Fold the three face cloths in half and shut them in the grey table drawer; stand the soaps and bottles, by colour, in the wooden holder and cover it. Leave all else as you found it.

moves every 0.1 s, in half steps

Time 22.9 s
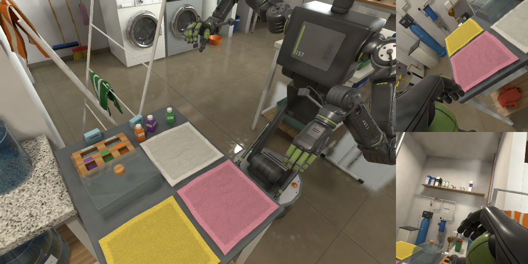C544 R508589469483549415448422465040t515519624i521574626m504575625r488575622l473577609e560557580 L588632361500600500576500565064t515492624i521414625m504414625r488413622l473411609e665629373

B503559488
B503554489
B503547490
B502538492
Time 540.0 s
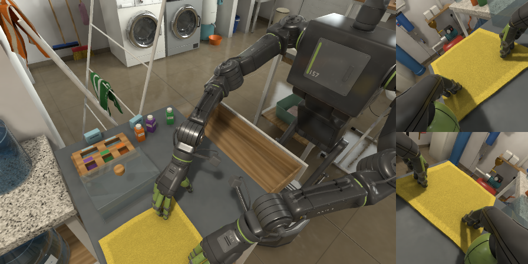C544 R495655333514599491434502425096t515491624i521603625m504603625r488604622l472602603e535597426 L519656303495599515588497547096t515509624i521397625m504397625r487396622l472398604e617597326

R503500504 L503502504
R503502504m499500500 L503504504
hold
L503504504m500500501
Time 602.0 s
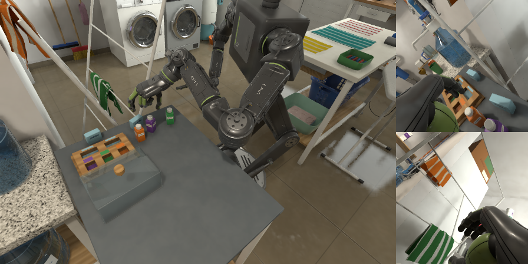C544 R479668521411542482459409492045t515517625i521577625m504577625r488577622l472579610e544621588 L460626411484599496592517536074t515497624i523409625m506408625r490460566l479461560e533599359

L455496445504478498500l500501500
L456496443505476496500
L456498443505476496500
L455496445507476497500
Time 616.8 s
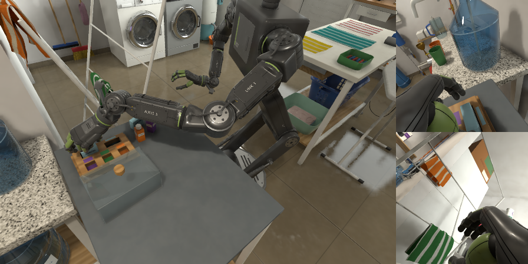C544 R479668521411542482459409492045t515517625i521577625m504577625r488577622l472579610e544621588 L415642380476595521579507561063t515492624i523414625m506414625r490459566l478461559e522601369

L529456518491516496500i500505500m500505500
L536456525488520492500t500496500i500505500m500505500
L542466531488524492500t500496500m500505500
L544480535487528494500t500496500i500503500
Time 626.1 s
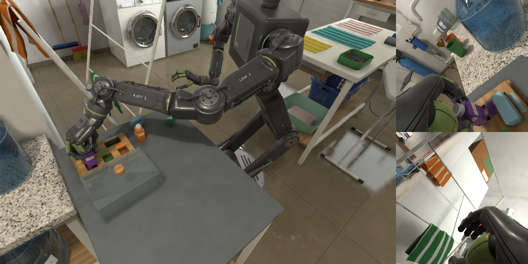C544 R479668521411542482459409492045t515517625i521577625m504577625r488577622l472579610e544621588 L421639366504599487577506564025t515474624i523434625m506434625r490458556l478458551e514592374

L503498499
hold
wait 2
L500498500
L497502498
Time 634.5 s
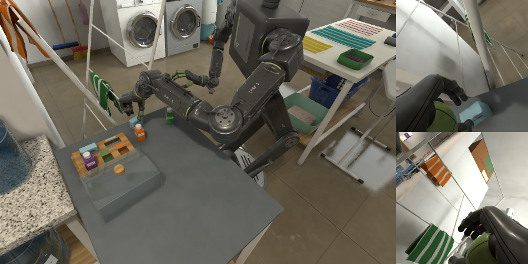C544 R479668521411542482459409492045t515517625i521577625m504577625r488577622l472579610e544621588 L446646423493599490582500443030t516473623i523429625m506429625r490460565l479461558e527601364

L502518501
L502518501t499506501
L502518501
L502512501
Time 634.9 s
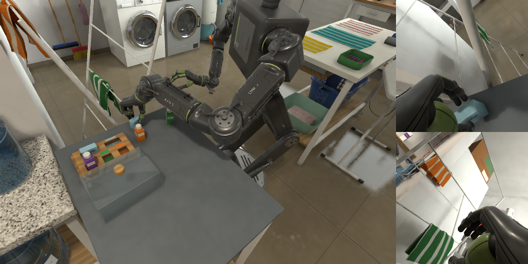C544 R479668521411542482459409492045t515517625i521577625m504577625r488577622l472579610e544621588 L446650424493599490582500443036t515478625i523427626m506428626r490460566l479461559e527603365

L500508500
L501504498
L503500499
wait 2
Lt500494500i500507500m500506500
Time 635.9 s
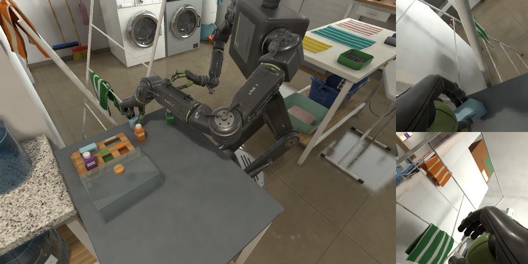C544 R479668521411542482459409492045t515517625i521577625m504577625r488577622l472579610e544621588 L446651424493599490582500443024t515473624i523435626m506434626r490460566l479461560e527604365

Lt500498500i500507500m500506500
Lt501494498i500504498m500502498
Lt502485496i499506497m500505497r500500498l500500498
Lt503476492i498509496m500508495r500500497l501500497
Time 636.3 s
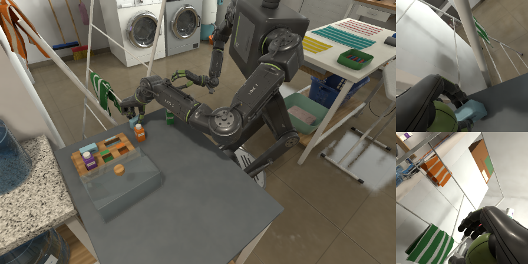C544 R479668521411542482459409492045t515517625i521577625m504577625r488577622l472579610e544621588 L446651424493599490582500443021t515474625i524439626m506437626r490460566l479461559e527604365

Lt502476492i498511496m500510496
Li498513496r500500497l501499497
Lr500500497
Lm499511496l500500498
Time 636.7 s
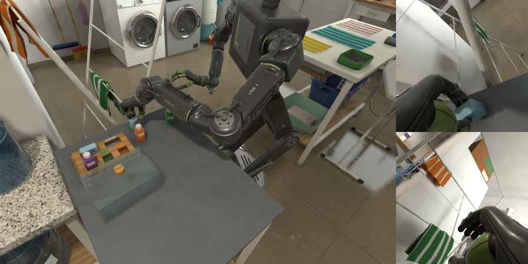C544 R479668521411542482459409492045t515517625i521577625m504577625r488577622l472579610e544621588 L446651424493599490582500443019t515471624i524438626m507437625r490460562l479460555e527604365

Lr500500497l500500498
hold
Lt503477492r500499497l500499498
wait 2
L503486499r499499498l500499498
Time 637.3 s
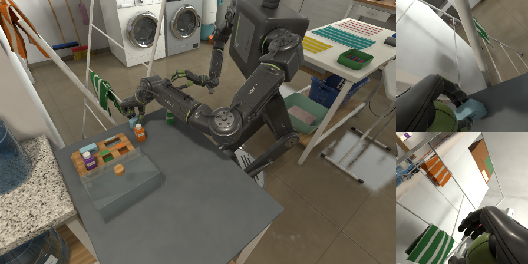C544 R479668521411542482459409492045t515517625i521577625m504577625r488577622l472579610e544621588 L446651424493599490582500443018t515471624i524438626m507437625r490459558l479459553e527604365

L501472498
L501458498
L501454498500502500500r500498499
L499462494500504500500
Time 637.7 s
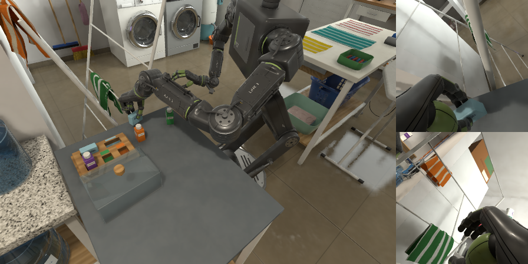C544 R479668521411542482459409492045t515517625i521577625m504577625r488577622l472579610e544621588 L446644424493599490582500442018t515471624i524438626m507437625r490458556l478458551e527601364

L494472487500506500500
L485480476500510500500
L479484465500512500500
L475486458500510500500
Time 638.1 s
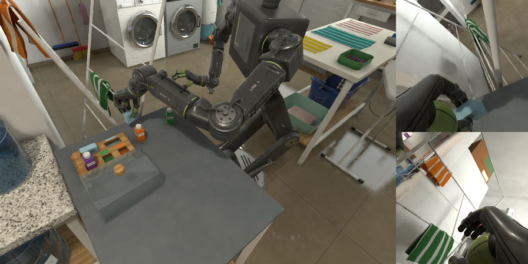C544 R479668521411542482459409492045t515517625i521577625m504577625r488577622l472579610e544621588 L443640419493599491578500437018t515471624i524438626m507437625r490457556l478458551e526598364

L473490454500510500500
L474494455500512500500
L478494457500512500500
L482496458499510502500
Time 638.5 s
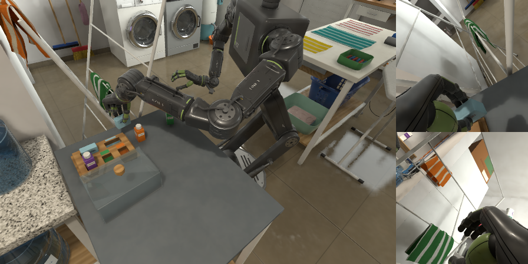C544 R479668521411542482459409492045t515517625i521577625m504577625r488577622l472579610e544621588 L437638409492599491572500431018t515471624i524438626m507437625r490457556l478458551e525596364

L485500457499510502500
L486504455500510500500
L488504456500510500500
L489508457500510500500
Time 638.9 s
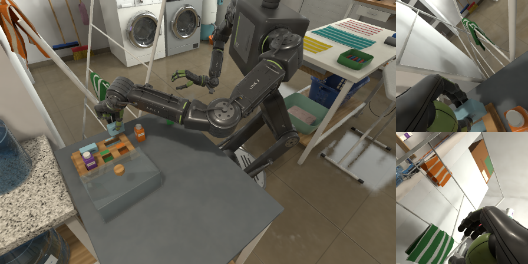C544 R479668521411542482459409492045t515517625i521577625m504577625r488577622l472579610e544621588 L433640400491599492567500425018t515471624i524438626m507437625r490457556l478458551e524595365

L489510462500508500500
L492512471500506500500
L497512482
L501508491
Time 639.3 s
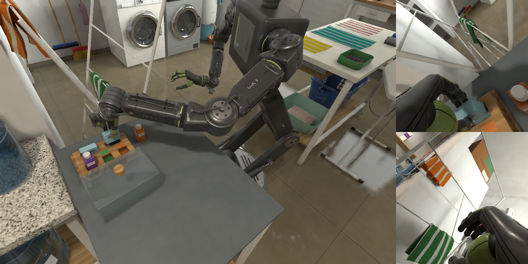C544 R479668521411542482459409492045t515517625i521577625m504577625r488577622l472579610e544621588 L431643393491599493563500422018t515471624i524438626m507437625r490457556l478458551e522596366

Lt504477492m499511495
hold
hold
hold
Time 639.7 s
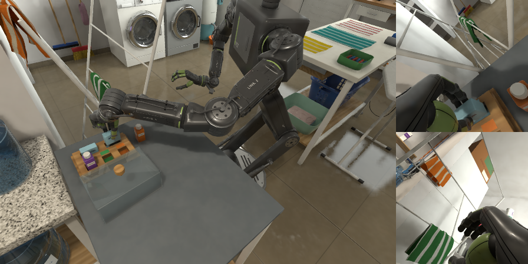C544 R479668521411542482459409492045t515517625i521577625m504577625r488577622l472579610e544621588 L431643393491599492563500423018t516471624i524438626m506438625r490457556l478458551e522596366

L500498500
L498502499
L499504502
L502504501
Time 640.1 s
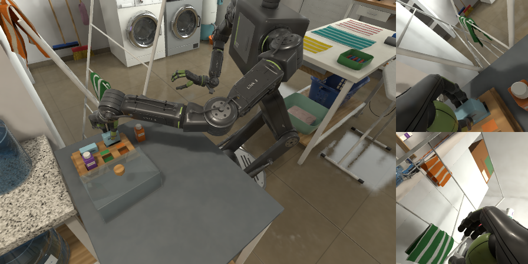C544 R479668521411542482459409492045t515517625i521577625m504577625r488577622l472579610e544621588 L430644393491599492563500423018t516471624i524438626m506438625r490457556l478458551e522596367

L503506499
L501506498
L501506498
L502504501
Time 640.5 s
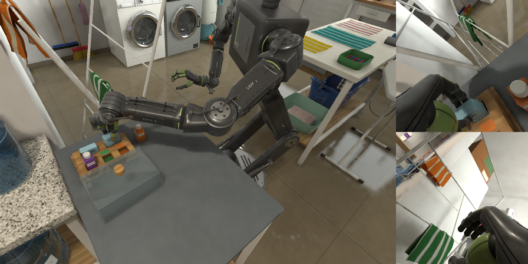C544 R479668521411542482459409492045t515517625i521577625m504577625r488577622l472579610e544621588 L430645393491599492563500423018t516471624i524438626m506438625r490457556l478458551e522597367

L502504501
L502506501
L503506499
L503506499
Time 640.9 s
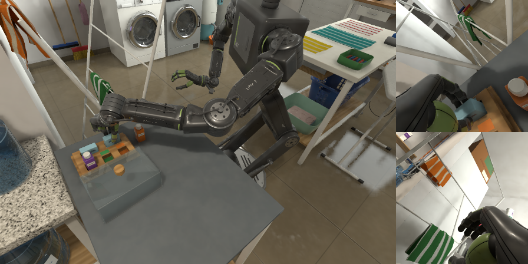C544 R479668521411542482459409492045t515517625i521577625m504577625r488577622l472579610e544621588 L430647393491599492563500423018t516471624i524438626m506438625r490457556l478458551e522598368

L503506499
L502506501
L502506501
L502506501e497496501
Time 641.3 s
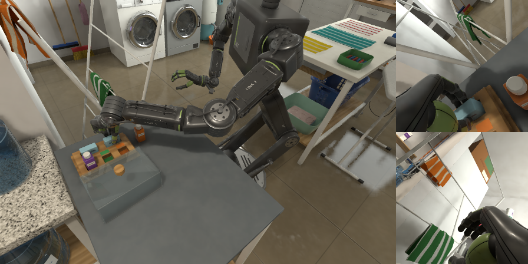C544 R479668521411542482459409492045t515517625i521577625m504577625r488577622l472579610e544621588 L430649393491599492563500423018t516471624i524438626m506438625r490457556l478458551e522599368

L503506499t502477492m500510496
L503498499
hold
hold
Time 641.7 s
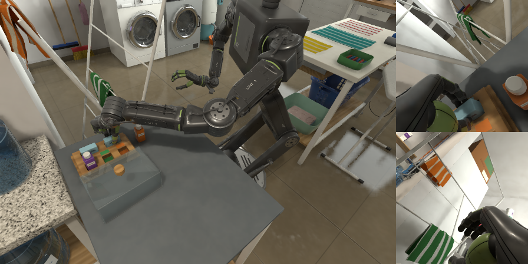C544 R479668521411542482459409492045t515517625i521577625m504577625r488577622l472579610e544621588 L430650393491599492563500423018t516471624i524438626m507437625r490457556l478458551e522598368

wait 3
Lt501481495i498511497m499508497
Lt500493498i499504499m500503499
Lt500501500i500499500m500499500
Lt500503500i500497500m500497500
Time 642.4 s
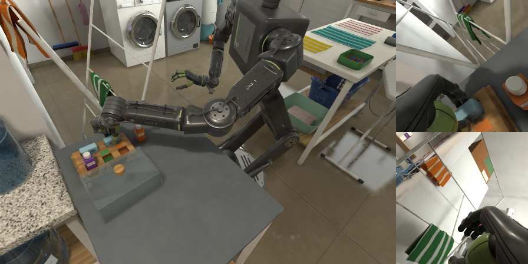C544 R479668521411542482459409492045t515517625i521577625m504577625r488577622l472579610e544621588 L430650393491599492563500423021t515473624i524437626m507436626r490457556l478458551e522598368

Lt500504500i500495500m500495500
Lt500506500i500490500m500492500r500501502l500501501
Lt500504500i500493499m500494500r500502506l500502505
Lt500501500i500496499r500502505l500501504
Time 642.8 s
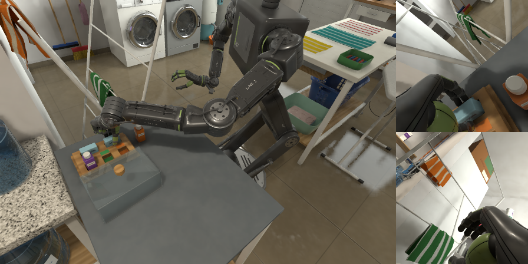C544 R479668521411542482459409492045t515517625i521577625m504577625r488577622l472579610e544621588 L430650393491599492563500423034t515478624i524429626m507429625r490459559l478460553e522598368

Lr500503504l500500505
Li500501500r500501505l501501504
Ll501501504
hold
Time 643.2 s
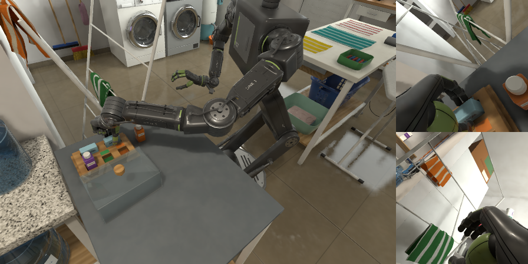C544 R479668521411542482459409492045t515517625i521577625m504577625r488577622l472579610e544621588 L430650393491599492563500423033t515477624i524429625m507429625r490460565l479461559e522598368

L501496498r500500502
L503488499r500500501
L503480499
L503476499
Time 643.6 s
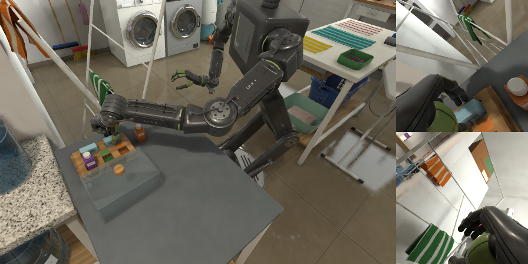C544 R479668521411542482459409492045t515517625i521577625m504577625r488577622l472579610e544621588 L430648393491599492563500423033t515477624i524429625m507429625r490460566l479461559e522597367

L502474501
L502474501
L503476499
L503484499
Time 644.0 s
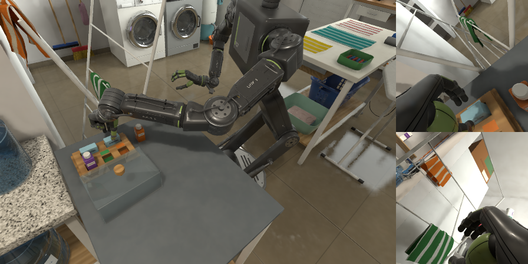C544 R479668521411542482459409492045t515517625i521577625m504577625r488577622l472579610e544621588 L430643393491599492563500423033t515477624i524429625m507429625r490460566l479461559e522595367

hold
hold
hold
L508480503500502500500t500506500i500493500m500494500
L513462509500504500500
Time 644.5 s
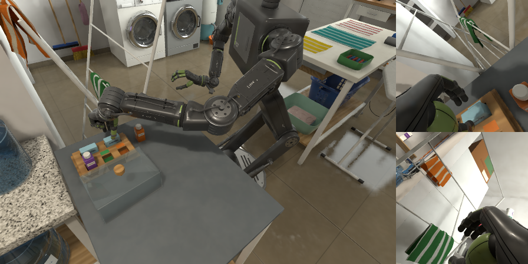C544 R479668521411542482459409492045t515517625i521577625m504577625r488577622l472579610e544621588 L430642393491599492563500422033t515477624i524429625m507429625r490460566l479461559e522595366

L524456518499506502500
L538464527499510502500
L550474532500514500500
L560484541500516500500t500501500
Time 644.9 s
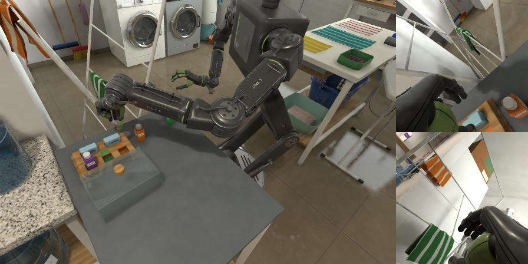C544 R479668521411542482459409492045t515517625i521577625m504577625r488577622l472579610e544621588 L438633399489599492557500418045t515483624i524423625m507423625r490460566l479461559e526593361

L567490548500516500500
L570494550499516502500
L570496550499516502500
L567498550500516500500
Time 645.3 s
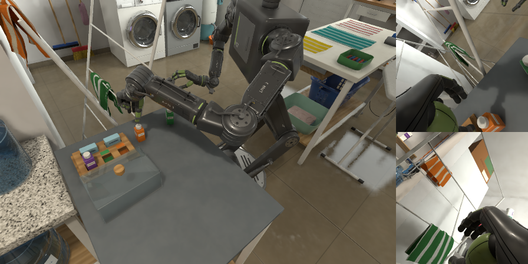C544 R479668521411542482459409492045t515517625i521577625m504577625r488577622l472579610e544621588 L451632408487599493548500412046t515484624i524423625m507423625r490460566l479461559e534595356

L564502548500516500500
L562504547502514501500
L562506544501514503500
L563508545499514502500
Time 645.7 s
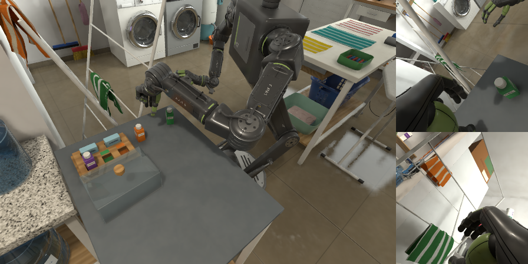C544 R479668521411542482459409492045t515517625i521577625m504577625r488577622l472579610e544621588 L466633420485599494537500407046t515484624i524422625m507423625r490460566l479461559e539597354

L564512548499514502500
L561512546500514500500e510504495
L550512537500512500500
L535508527499508502500
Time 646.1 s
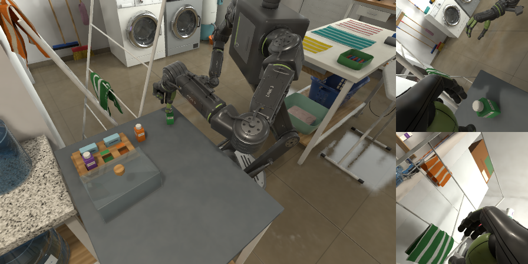C544 R479668521411542482459409492045t515517625i521577625m504577625r488577622l472579610e544621588 L479636429483598495527500404046t515484624i524422625m507423625r490460566l479461559e541598353

L517506514500504500500
hold
hold
hold
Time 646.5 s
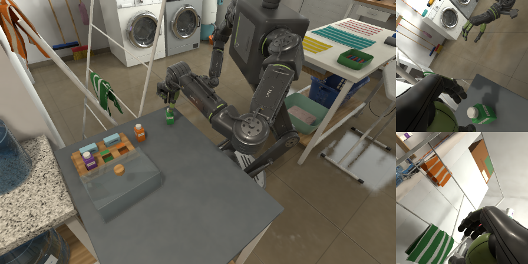C544 R479668521411542482459409492045t515517625i521577625m504577625r488577622l472579610e544621588 L481637431483598495525500403046t515484624i524422625m507423625r490460566l479461559e541599353

L503502499t500497500i500501500m500502500
L502506501t500491499i499504500m499505499r500499498l500500499
L502512501500502500500t500496500i499502500m500502500r500499500l501500500
L502516501500504500500t500501500i500501500r500500501l500500501
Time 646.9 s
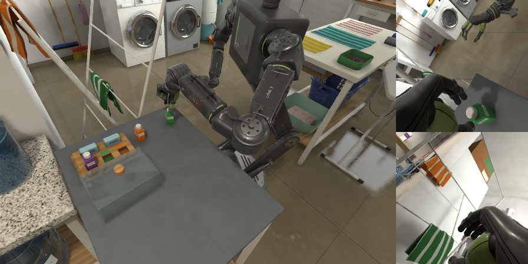C544 R479668521411542482459409492045t515517625i521577625m504577625r488577622l472579610e544621588 L481638431483598496525500403037t515478624i523425625m506426625r490460565l479461559e541599353

L503518499l500500501
L502516501500502500500m500499500
L502516501502502501500
L502518501502504501500
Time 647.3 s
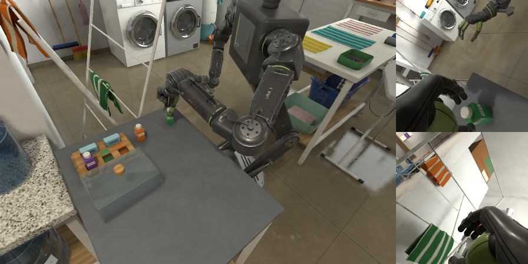C544 R479668521411542482459409492045t515517625i521577625m504577625r488577622l472579610e544621588 L481642431483598496523500403042t515482624i524425625m507425625r490460566l478461560e542601354

L503518499
L502516501500502500500
L502512501500502500500
L502508501500502500500
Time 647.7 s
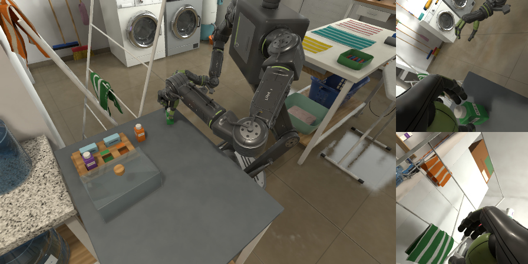C544 R479668521411542482459409492045t515517625i521577625m504577625r488577622l472579610e544621588 L481646431483599497521501402042t515482624i524425625m507425625r490460566l478461560e543603354

hold
hold
hold
Lt500495500i500505500m500505500
hold
